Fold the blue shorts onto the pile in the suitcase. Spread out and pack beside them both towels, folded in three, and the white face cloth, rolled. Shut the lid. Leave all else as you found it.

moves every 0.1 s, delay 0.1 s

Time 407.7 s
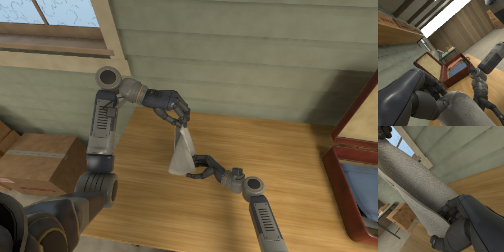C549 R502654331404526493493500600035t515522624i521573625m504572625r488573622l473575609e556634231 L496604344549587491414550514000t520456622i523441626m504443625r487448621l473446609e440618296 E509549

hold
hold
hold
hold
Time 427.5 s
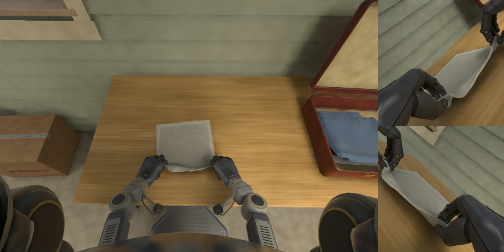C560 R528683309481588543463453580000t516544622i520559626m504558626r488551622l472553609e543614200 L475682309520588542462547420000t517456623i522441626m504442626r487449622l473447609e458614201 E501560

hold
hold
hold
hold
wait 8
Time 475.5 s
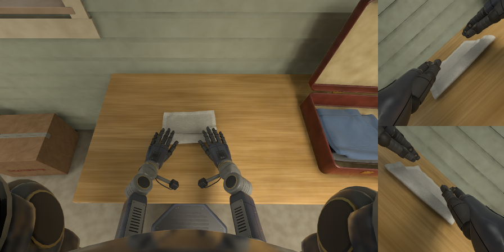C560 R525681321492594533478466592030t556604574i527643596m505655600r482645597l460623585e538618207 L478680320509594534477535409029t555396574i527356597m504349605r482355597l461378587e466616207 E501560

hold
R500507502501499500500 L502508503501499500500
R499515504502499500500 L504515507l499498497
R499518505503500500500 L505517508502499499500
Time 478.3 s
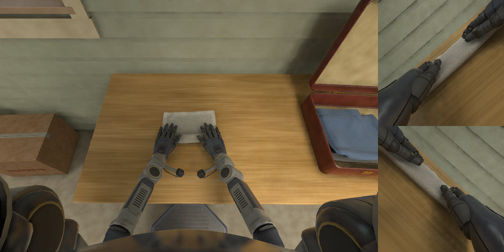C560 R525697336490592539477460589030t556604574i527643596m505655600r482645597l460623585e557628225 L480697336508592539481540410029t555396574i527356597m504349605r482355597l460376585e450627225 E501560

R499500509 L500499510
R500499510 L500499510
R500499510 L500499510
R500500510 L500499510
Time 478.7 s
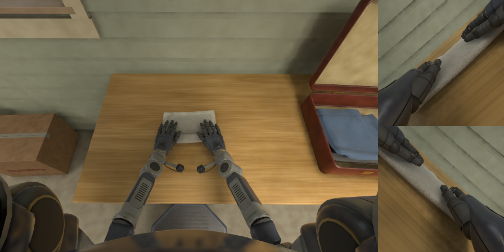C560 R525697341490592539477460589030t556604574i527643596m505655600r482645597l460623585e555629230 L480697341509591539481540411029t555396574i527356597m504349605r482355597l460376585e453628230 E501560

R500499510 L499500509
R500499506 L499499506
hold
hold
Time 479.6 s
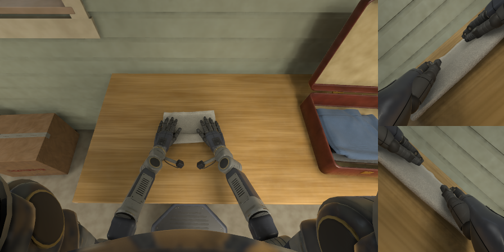C560 R524697344490592539477460589030t556604574i527643596m505655600r482645597l460623585e555630233 L480697344509591540481540411029t555396574i527356597m504349605r482355597l460376585e453629232 E501560

hold
R500499499500500501500
hold
R500500499 L500500499
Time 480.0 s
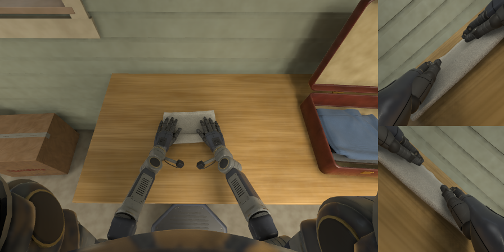C560 R524697344490592539477460589030t556604574i527643596m505655600r482645597l460623585e555630233 L480697344509591539481540411029t555396574i527356597m504349605r482355597l460376585e453629232 E501560

R501502498501500500500e508500502 L499502498501500500500e490501502
R500503498e512500503 L499503499e485501504
R499502500502499500500e512500505 L501502501502500500500e486501505
R500502501502500500500e511500506 L500502502e488501506
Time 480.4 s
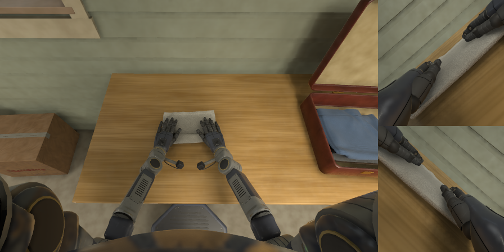C560 R524698343489591539477459588030t556604574i527643596m505655600r482645597l460623585e558630233 L480698343509591540480541411029t555396574i527356597m504348605r482355597l460376585e450629233 E501560

R499503501502500500500e510499507 L501502501502500499500
R500502501502500501500 L501502501503500499500
R499502501503500501500 L501502501
R500500501 L500501501502500500500
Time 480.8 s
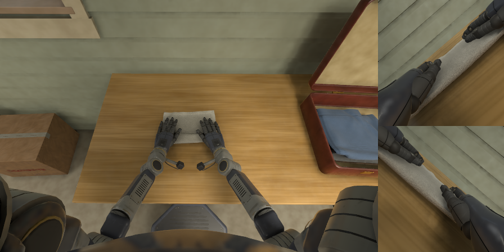C560 R524699344489590542477457587030t556604574i527643596m505655600r482645597l460623585e562630235 L480699344509590543481544412029t555396574i527356597m504348605r482355597l460376585e446630235 E501560

R499499502 L499500502501500500500
R499499503 L500499503
R499500503 L500499503
R500500503 L500500503
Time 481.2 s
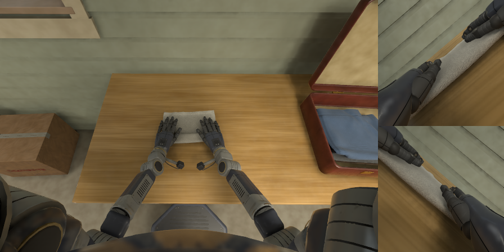C560 R524699346489589544478455586030t556604574i527643596m505655600r482645597l460623585e562630237 L480699346509589545481546413029t555396574i527356597m504348605r482355597l460376585e446630236 E501560

R500499504 L500500504
R500499505 L500499505
R499499506 L500499505
R500499507 L500499506
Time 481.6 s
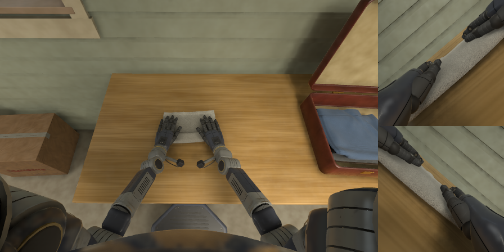C560 R524699348489589544478455586030t556604574i527643596m505655600r482645597l460623585e560630238 L480699348509589544481545413029t555396574i527356597m504348605r482355597l460376585e446630238 E501560

R500499506 L500499506
R499500505 L500499506
R500501505e484499503 L500500506e502500506
R500499506e480497504 L500499506
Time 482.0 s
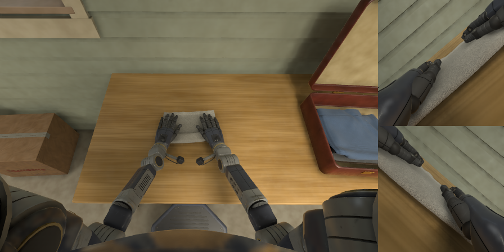C560 R524698350489589544478455586030t556604574i527643596m505655600r482645597l460623585e557630240 L481698351509589544481545413029t555396574i527356597m504348604r482355597l460376585e447630240 E501560

R499499506e482496506 L500499507
R500500507e486500507 L499500507
R501499505e492500505 L499499504
R500499501
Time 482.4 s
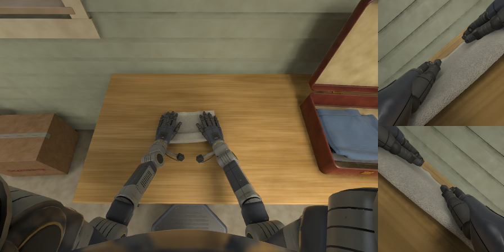C560 R524699354489589544478455586030t556604574i527643596m505655600r482645597l460623585e550631242 L480699354509589544481545413029t555396574i527356597m504348604r482355597l460376585e448631243 E501560

hold
hold
hold
hold
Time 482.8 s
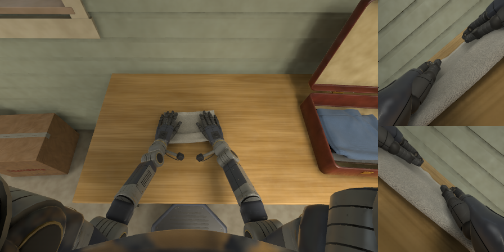C560 R524699354489589544478455586030t556604574i527643596m505655600r482645597l460623585e550630242 L480699354509589544481545413029t555396574i527356597m504348604r482355597l460376585e448631244 E501560

hold
hold
L500499500
hold
Re504501501
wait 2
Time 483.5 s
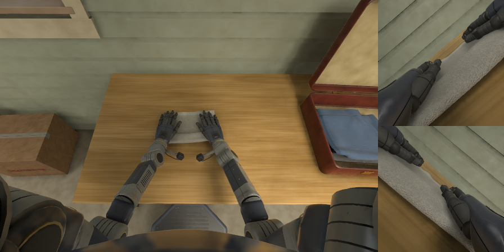C560 R524699354489589544478455586030t556604574i527643596m505655600r482645597l460623585e550630242 L480699355509589544481545413029t555396574i527356597m504348604r482355597l460376585e448630244 E501560

Re504499502 Lm500498498
R500499499 L500499499
R501497499 L500497499m500498497
R500495498 L501495498m500498497
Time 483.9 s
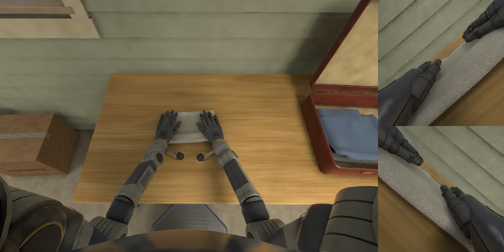C560 R524699354489589544478455586030t556604574i527643596m505655600r482645597l460623585e551631242 L480699355509589544481545413030t555396574i527356597m504346602r482355597l460376585e448631244 E501560

R500494498501500500500 L501494498501500500500m500500499
R500494497 L501494498m500501501
R500494497 L501494497m500501501
R501494496 L501494496
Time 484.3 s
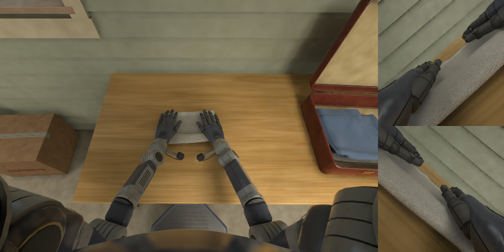C560 R524696354489589544478454586030t556604574i527643596m505655600r482645597l460623585e554631241 L481696354510589545481546413030t555396574i527356597m504347602r482355597l460376585e447630242 E501560

R500494495501500500500 L500495495501500500500
R500495494 L500495494
R501496490 L500497490
R500498485 L500497486
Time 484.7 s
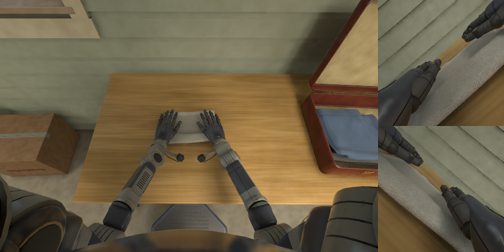C560 R524694352488589545477454586030t556604574i527643596m505655600r482645597l460623585e556630239 L481694352510588546481547414030t555396574i527356597m504347602r482355597l460376585e447630240 E501560

R500499480500501500500 L500497481499500500500
R499498476e503498480 L501498478
R498498473e502497477 L500498476
R498498474499500499500e502496478 L500498475499500500500
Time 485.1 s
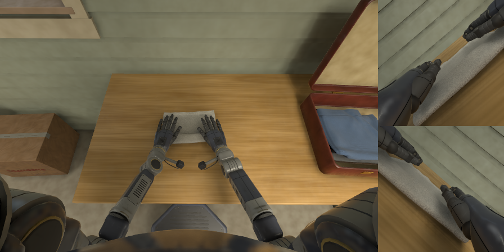C560 R525694343488589544478454586030t556604574i527643596m505655600r482645597l460623585e558629232 L481694344510589545481546413030t555396574i527356597m504347602r482355597l460376585e446629233 E501560

R498498477 L500498476
R499498479498500499500 L500498477498500501500
R500497480496500499500 L499498478496500501500
R500496481495500499500 L499498479495500501500
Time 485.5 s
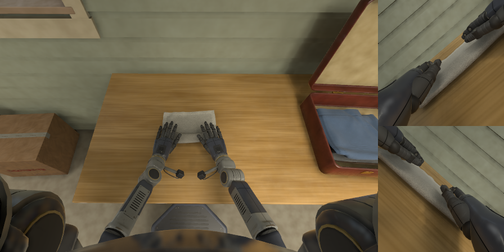C560 R524693334489590542477457587030t556604574i527643596m505655600r482645597l460623585e558627223 L481693333509590543481544412030t555396574i527356597m504347602r482355597l460376585e447627223 E501560

R500496482495500499500 L500497480495500501500
R501497484496500499500 L500497481496500501500
R501497485496500499500 L500497483496500501500
R500497486496500499500 L500497484496500501500
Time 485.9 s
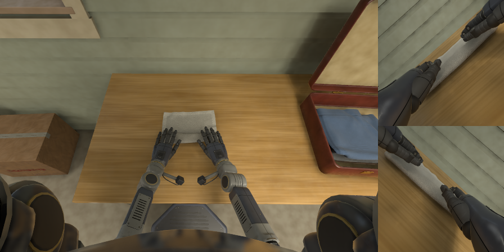C560 R524692326491593536477463590030t556604574i527643596m505655600r482645597l460623585e554625216 L480692325507593536480537409030t555396574i527356597m504347602r482355597l460376585e459622215 E501560

R500498487497500499500 L499497485497500500500
R500498489497500499500 L499498486497500500500
R500498490497500500500 L499499487497500500500
R500498492498500500500 L500499491498500500500
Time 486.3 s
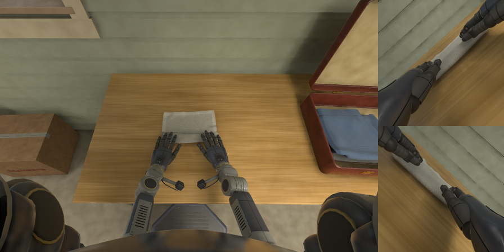C560 R525691320492595530477469592030t556604574i527643596m505655600r482645597l460623585e550622211 L480690318507595531480532407030t555396574i527356597m504347602r482355597l460376585e468617209 E501560

L500499495
R500500499
hold
hold
hold
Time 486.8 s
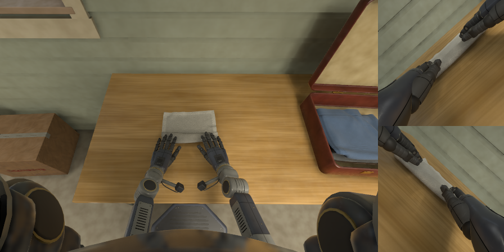C560 R525691319492595530476469592030t556604574i527643596m505655600r482645597l460623585e550622210 L480690317507595530480531407030t555396574i527356597m504347602r482355597l460376585e469617209 E501560

R501505497 L500505498
R502509494 L500509496
R501510495 L500509496
R500509496 L500508498
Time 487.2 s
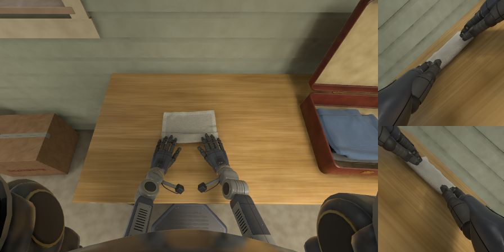C560 R525693318492595530476469592030t556604574i527643596m505655600r482645597l460623585e551622210 L480693316507595530480531407030t555396574i527356597m504347602r482355597l460376585e466617208 E501560

R500507499 L500507499
R500506499 L499505500
R501505500 L499505500
R500504500 L500505500
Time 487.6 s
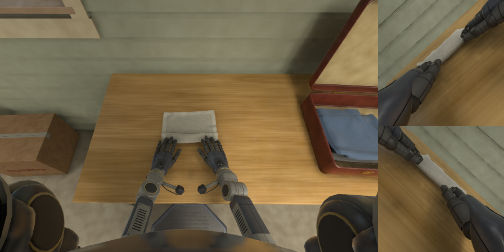C560 R525696317492595530476469592030t556604574i527643596m505655600r482645597l460623585e553622211 L480696316507595530480531407030t555396574i527356597m504347602r482355597l460376585e462619209 E501560

R500503500 L500503500
R500502501 L500501501
L500501501
R500500501 L500500501
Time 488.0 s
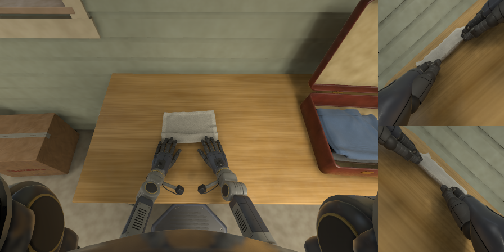C560 R525698318492595530476469592031t556604574i527643596m505656600r482645597l460623585e553623212 L480697316507595530480531407030t555396574i527356597m504347602r482355597l460376585e460620210 E501560

R500500502m500499501r501500501 L500500502
R500500503 L500500503
R500500503m499498501 L500500503
R500501504m499496503r500499501 L500500503
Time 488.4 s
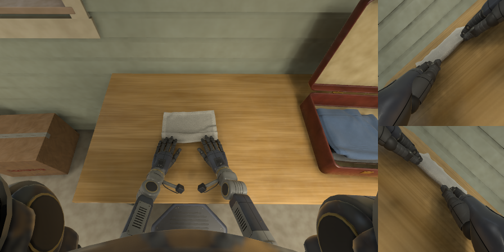C560 R525697319492595530476469592030t556604574i527643596m505655600r483645597l460623585e553623212 L480697318507595530480531407030t555396574i527356597m504347602r482355597l460376585e460620211 E501560

R500501504i500500501 L500500504
R500500504 L500499505
R500500505m499497503 L500499505
R500501506i499500501 L500500505
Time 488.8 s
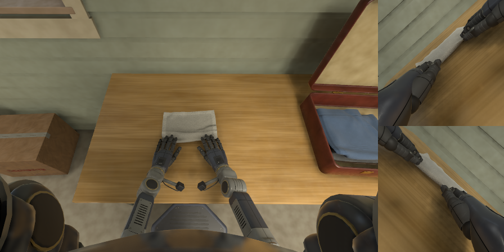C560 R525697321492595530476469592029t556604574i527644597m504653602r483645598l460623585e553624214 L480697320507595530480531407030t555396574i527356597m504347602r482355597l460376585e462621213 E501560

R500501506m500499502 L499500506
R500501506m500499502 L500500507
R500501507i500502498m500498503 L500500507
R501500507m500498503 L499500506
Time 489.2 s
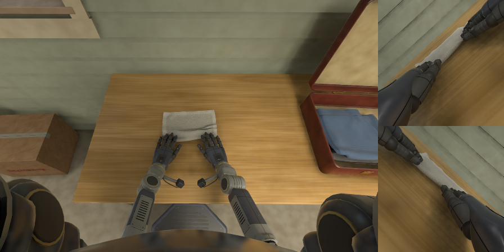C560 R525698324492595531476468592029t556604574i526643598m504653602r483645598l460623585e553625216 L480697322507595530480531407030t555396574i527356597m504347602r482355597l460376585e463621215 E501560

R501500504i501502497 L500499503
Ri501500500 L500499501
Ri500498501r499500500
Ri500498502
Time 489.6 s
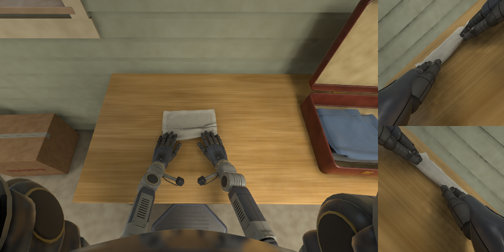C560 R525697325492595531476468592030t556604574i527644596m504653602r482645598l460623585e553625218 L480697324507595530480531407030t555396574i527356597m504347602r482355597l460376585e464622216 E501560

Rm499498502
hold
Le496501500
Rm500499502r501500500 Le492501500
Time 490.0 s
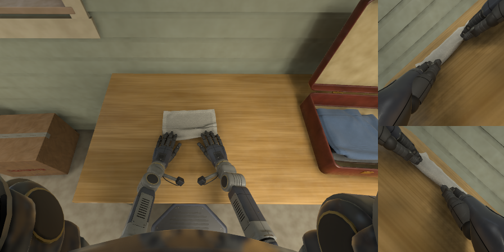C560 R525697325492595530476469592029t556604574i527643597m504653602r482645597l460623585e553625218 L480697324507595530480531407030t555396574i527356597m504347602r482355597l460376585e464622216 E501560

Le491502500
Rm500498502 Le492502500
Le493501500
R500501498m500498501 L500500498
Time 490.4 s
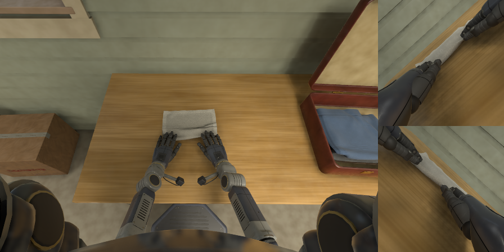C560 R525697325492595530476468592030t556604574i527643597m504654602r483645597l460623585e553625218 L480697324507595531480531407030t555396574i527356597m504347602r482355597l460376585e461623216 E501560

R500501495 L501500495
R500500493 L501500493
R500500493 L500499493
R500500493 L499500494
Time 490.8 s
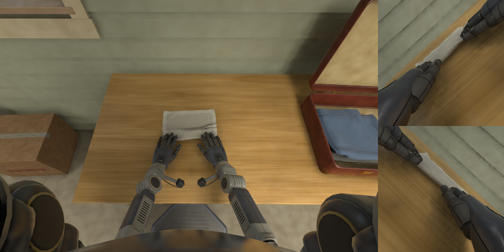C560 R525698323492595530476469592030t556604574i527643597m504654601r483645597l460623585e553625216 L480697321507595530480531407030t555396574i527356597m504347602r482355597l460376585e459622214 E501560

R500500494 L500500494
R500500494m500498503 L500500494
R500500494 L500500494
R500500495 L500500494
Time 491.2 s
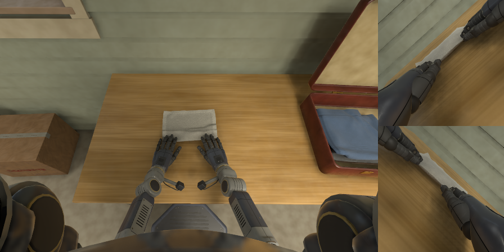C560 R525698321492595530477469592030t556604574i527643597m504654601r483645597l460623585e553624214 L480697319507595530480531407030t555396574i527356597m504347602r482355597l460376585e458621213 E501560

R500500495 L500499495
R500500494 L500499495
R500500494 L500500494
R500500494 L500500494
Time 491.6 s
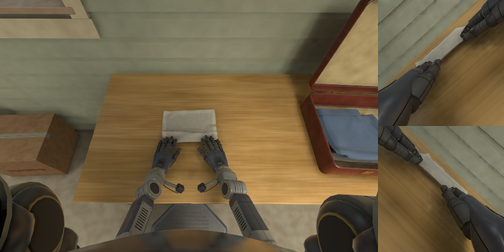C560 R525698319492595530477469592030t556604574i527643597m504654602r483645597l460623585e553623213 L480697317507595530480531407030t555396574i527356597m504347602r482355597l460376585e458621211 E501560

R500500494 L500500494
R500499495 L500500494
R500499495 L500500494
R500500496 L500500495
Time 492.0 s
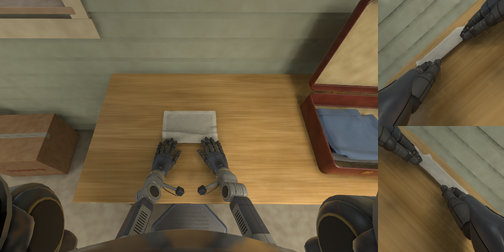C560 R525697316492595530476469592030t556604574i527643597m504653602r483645597l460623585e553622210 L480697314507595530480531407030t555396574i527356597m504347602r482355597l460376585e456620209 E501560

R500500497m500498502 L500500496
R500498498 L500499497
R500497499 L500497498
R500496499 L500495499
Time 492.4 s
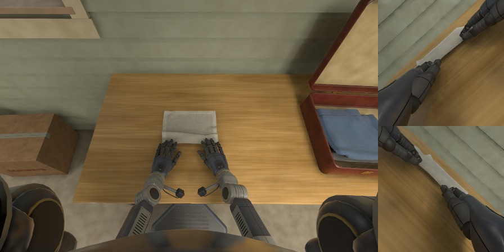C560 R525697316492595530476469592029t556604574i527643597m504652603r483645597l460623585e553622210 L480697313507595530480531407030t555396574i527356597m504347602r482355597l460376585e456619208 E501560

R500494499 L500493499
R500492499m500501499 L500491499
R500491499 L500490499
R501489498498499499500m500502498 L498488498498501501500
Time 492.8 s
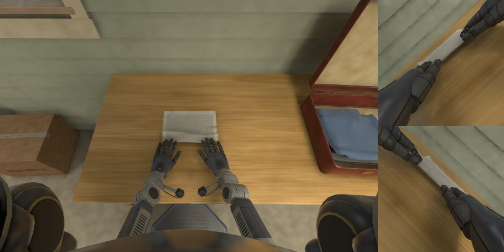C560 R525694315492595530476469592029t556604574i527643597m504652603r483645597l460623585e553621208 L480694313507595530480531407030t555396574i527356597m504347602r482355597l460376585e458618207 E501560

R503486497495499499500m500501499 L497486498495501501500e521493496
R506482496494499498500 L494482497494501501500e522493496
R508478494494499498500 L491478496494502501500e520492496
R510475493494499499500 L489475495494502501500e513493496
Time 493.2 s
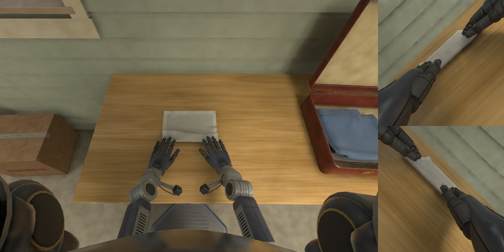C560 R527686313494597522474477594030t556604574i527643597m504653602r483645597l460623585e548619205 L478685312506597522478523405030t555396574i527356597m504347602r482355597l460376585e468614204 E501560

R512473493494500499500 L488474495494501502500e505494496
R508481495 L491482496496501501500e502497497
R503493498499500499500
L499499500
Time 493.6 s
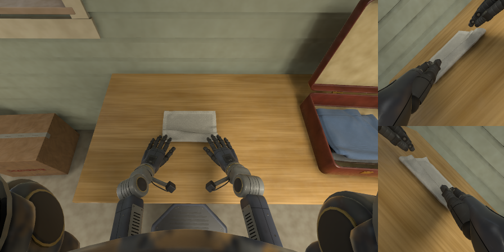C560 R531678311495599517474483595030t556604574i527643597m504653602r483645597l460623585e547617203 L474678310504598517476517405030t555396574i527356597m504347602r482355597l460376585e469613203 E501560

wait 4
L500500500
hold
hold
hold
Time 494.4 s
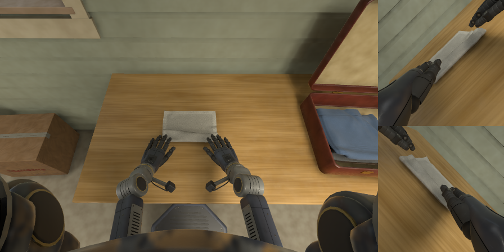C560 R531678311496599517474483595030t556604574i527643597m504653602r483645597l460623585e547617203 L474678310504598517476517405030t555396574i527356597m504347602r482355597l460376585e469613203 E501560

Lt508504502i499503504m500501501
Lt522526517i498510511m500510510r501504505l500500499
Lt517556535i496525521m500520516r503513512l502504505
Lt488581545i495533522m499533519r504524519l507511512
Lt443589533m499530513r504531518l509512512
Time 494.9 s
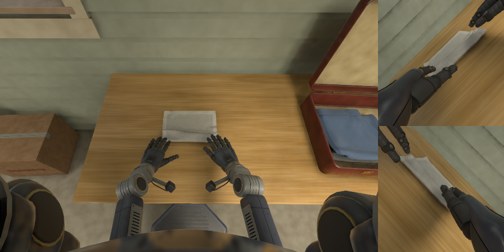C560 R531678311496599517474483595030t556604574i527643597m504653602r483645597l460623585e547617203 L474678310504598517476517405051t576434600i524374613m504362615r484364606l462380589e469613203 E501560

Lt445562514i498513506m500521507l508513511
L500500500t467533500i499505502m500514502r501513505
Lt490512497i500502501l502505503
Lt494504499m500504500
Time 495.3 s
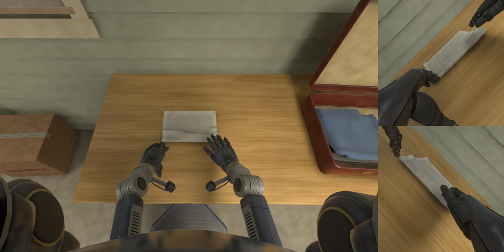C560 R531678311496599517474483595030t556604574i527643597m504653602r483645597l460623585e547617203 L474678310504598517476517405096t520511624i521394624m504393625r487392621l471395602e469613203 E501560

Ll502502502
hold
hold
Rt507495503i499497504m500499502 Ll500499499
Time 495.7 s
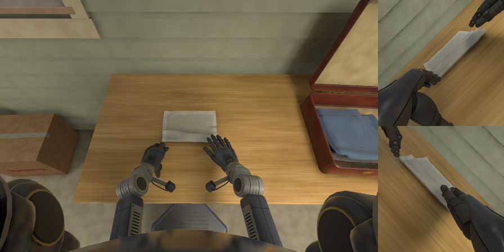C560 R531678311496599517474483595030t556604574i527643597m504653602r483645597l460623585e547617203 L474678310504598517476517405096t516512623i521394624m504394625r487393621l472397603e469613203 E501560

Rt521473517i498491510m500491509r500496504l501499501
Rt518444535i496477520m500474518r502486513l503496505
Rt488419544i495469522m500462519r503476518l507490510 Ll500501501
Rt443411533i497477515m500465512r504469518l510485514
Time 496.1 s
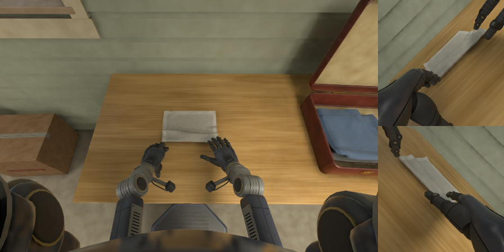C560 R531678311496599517474483595051t577566600i524627613m504635617r484636607l462620589e547617203 L474678310504598517476517405096t516512623i521394624m504394625r487393621l472396602e469613203 E501560

Rt444438515i498484508r503478511l508489509 Ll500501501
Rt467468500r502487505l504494505 Ll500499499
Rt489488497l501497502
Rt494496498l501497502
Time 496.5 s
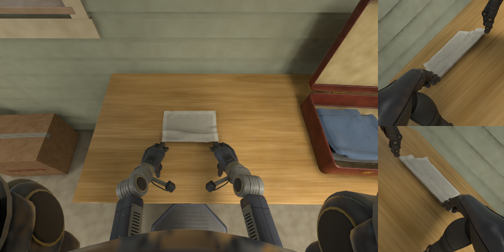C560 R531678311496599517474483595096t520491624i521606624m504607625r488608621l470607600e547617203 L474678310504598517476517405096t516512623i521394624m504394625r487393621l472397603e469613203 E501560

Rt495498499
Rl501498501
Rl501499501
hold
hold
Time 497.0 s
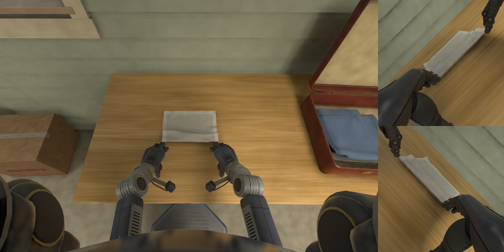C560 R531678311496599517474483595096t515488623i521606624m504607625r488607621l472604602e547617203 L474678310504598517476517405096t516512623i521394624m504394625r487393621l473399604e469613203 E501560

Rl500501500
hold
hold
R500494504499500500500t500501500m500499500r500499500 L500495504499500500500r500501500e499503503
R499489509498500500500i500499500m500498500l500501500 L501490510t500499500i500501500m500501500l499497499e497507508
